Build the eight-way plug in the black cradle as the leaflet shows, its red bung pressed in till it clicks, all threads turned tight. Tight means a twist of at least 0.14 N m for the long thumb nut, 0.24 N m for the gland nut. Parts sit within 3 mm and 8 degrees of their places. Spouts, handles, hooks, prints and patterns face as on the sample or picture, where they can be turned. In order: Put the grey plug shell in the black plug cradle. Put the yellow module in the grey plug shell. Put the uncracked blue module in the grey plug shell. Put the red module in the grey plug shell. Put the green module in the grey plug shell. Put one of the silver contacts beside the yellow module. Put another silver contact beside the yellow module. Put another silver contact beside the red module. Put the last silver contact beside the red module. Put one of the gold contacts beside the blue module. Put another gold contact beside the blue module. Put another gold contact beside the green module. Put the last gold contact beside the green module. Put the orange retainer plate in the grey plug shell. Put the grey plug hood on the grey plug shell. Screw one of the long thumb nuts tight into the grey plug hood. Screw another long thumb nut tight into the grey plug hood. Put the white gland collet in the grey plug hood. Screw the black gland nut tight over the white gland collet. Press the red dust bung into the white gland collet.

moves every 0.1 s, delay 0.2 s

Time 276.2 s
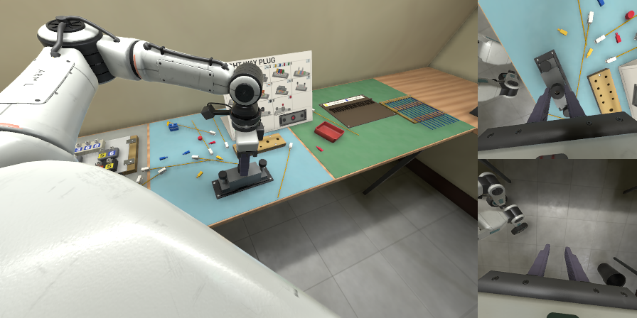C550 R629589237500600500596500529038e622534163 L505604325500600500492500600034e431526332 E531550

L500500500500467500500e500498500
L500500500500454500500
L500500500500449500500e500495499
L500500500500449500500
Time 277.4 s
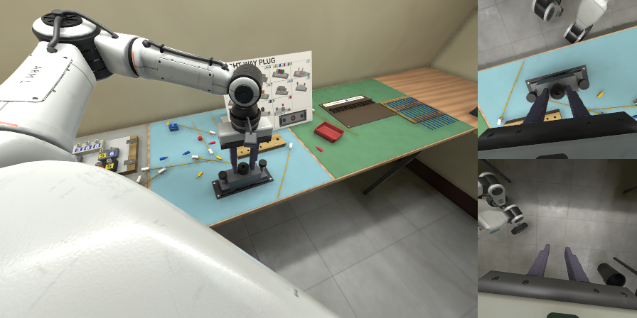C550 R629589237500600500596500529038e622534163 L505604325500600500406500467044e431523331 E531550

L500500500500449500500e501497500
L500500500500449500500
L500500500500448500500e501495499
L500500500500448500500
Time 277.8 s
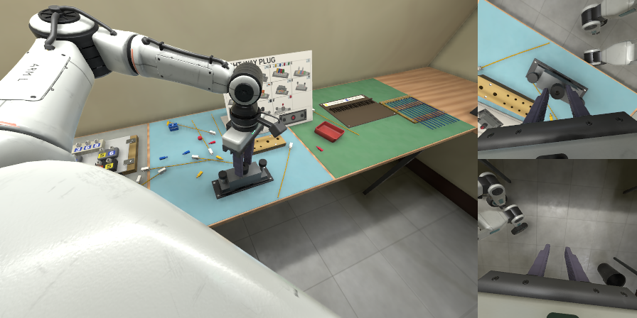C551 R629589237500600500596500529038e622534163 L505604325500600500456500410044e431522331 E531550

L500500500500448500500
L500500500500448500500e501497500
L500500500500448500500
L500500500500448500500e501495499
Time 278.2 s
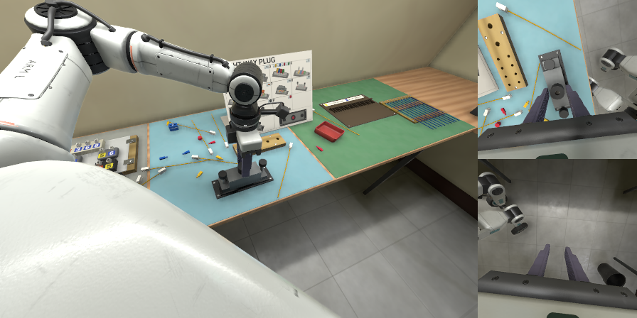C551 R629589237500600500596500529038e622534163 L505604325500600500533500405044e432521331 E531550

L500500500500449500500
L500500500500449500500
L500500500500448499500e500496499
L500500500500448499500
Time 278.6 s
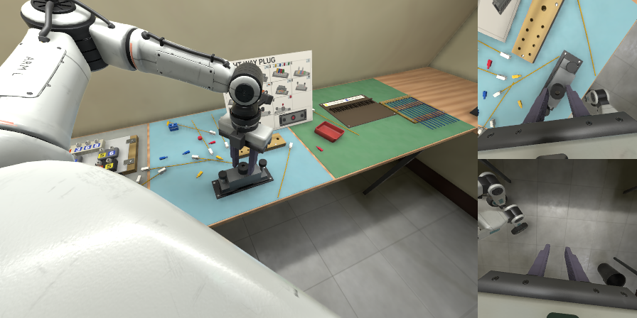C551 R629589237500600500596500529038e622534163 L505604325500600500590501456044e432519331 E531550

L500500500500448500500
L500500500499448500500e502496499
L500500500500448500500
L500500500500451500500
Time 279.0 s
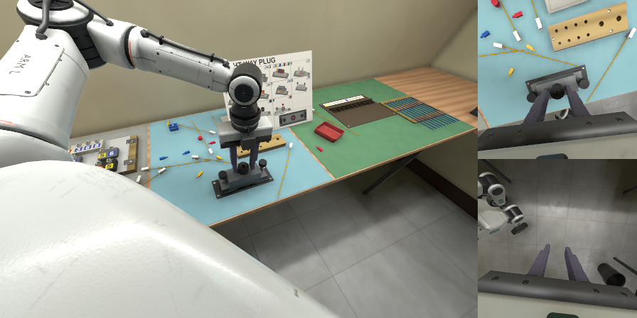C550 R629589237500600500596500529038e622534163 L505604325500600500595500532044e432518331 E531550

L500500500500462500500
L500500500500475500500
L500500500500488500500e500496499
hold
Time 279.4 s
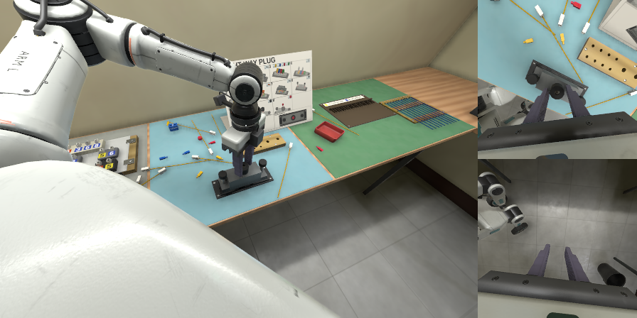C551 R629589237500600500596500529038e622534163 L505604325500600500552500585044e433517330 E531550

hold
hold
L500500500500501500460
L500500500500502500460
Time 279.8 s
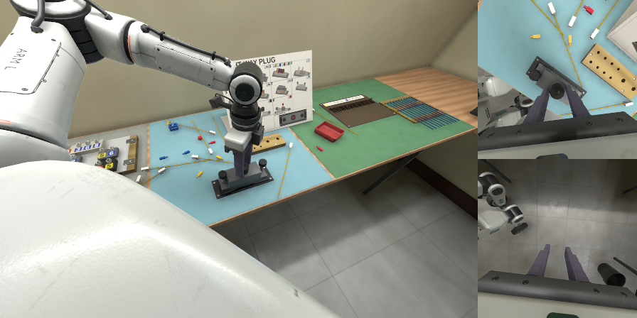C551 R629589237500600500596500529038e622534163 L505604325500600500543500590044e433516330 E531550

L500501500500509500460
L500501500500518500500
L500501500500533500500
L500501500500546500490e499503501
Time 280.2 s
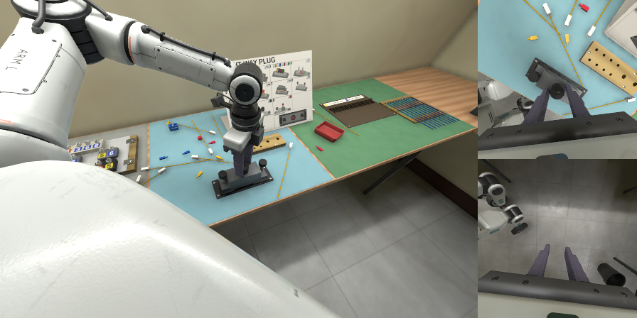C551 R629589237500600500596500529038e622534163 L505604325500600500552500586038e433516330 E531550

L500501500500552500490
L500501500500553500490
L500501500500553500500e498504501
L500501500500553500500
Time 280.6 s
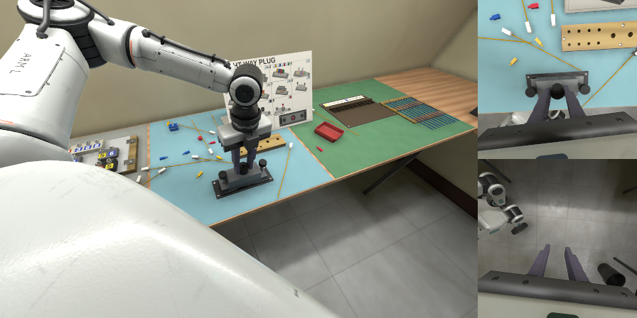C550 R629589237500600500596500529038e622534163 L505604325500600500594500534034e433518331 E531550

L500501500500553500500e499502500
L500501500500554500500
L500501500500554500500
L500501500500553500500e500503501
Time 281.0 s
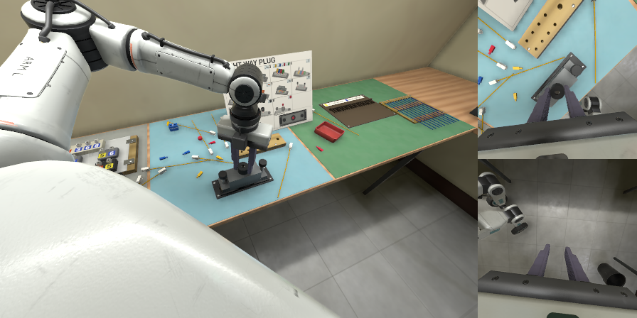C550 R629589237500600500596500529038e622534163 L505604325500600500590500456034e432519331 E531550

L500501500500553500500
L500501500500554500500
L500501501500555500500e500502500
L500501500500556500500
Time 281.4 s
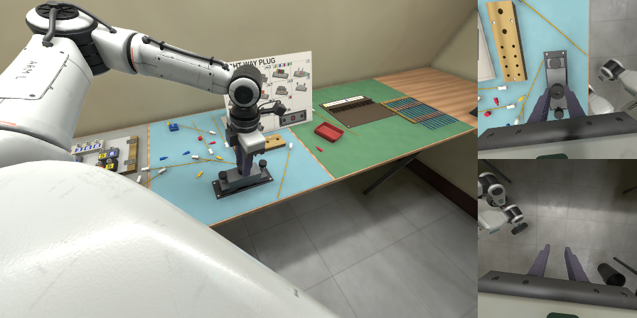C550 R629589237500600500596500529038e622534163 L505605325500600500533500405035e432521331 E531550

L500501500500556500500
L500501501500557500500e500501500
L499501501501558500500
L500500501500558500500
